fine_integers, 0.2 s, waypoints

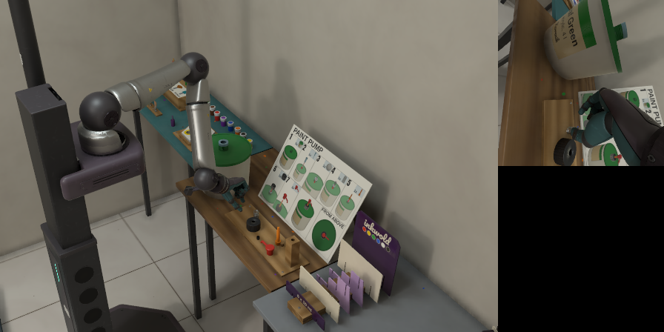R 476 -83 70, 37 -31 -88, 70 71 4, 17, tips 15 24 125, 15 69 126, 6 43 74, -10 40 67, -21 39 60. Base. Camera -455 -1517 1439, 46 68 -58, 83 -56 0
47639,-8263,7040,10229,24495,-2064,1698,1504,2448,12455,1490,6946,12555,637,4346,7415,-1012,4018,6651,-2098,3934,5982,0,0,0

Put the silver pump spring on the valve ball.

48305,-8958,7187,8584,25061,-1644,1735,1516,2399,12490,1466,6958,12555,632,4350,7430,-1018,4017,6646,-2069,3936,6000,-5,-12,1
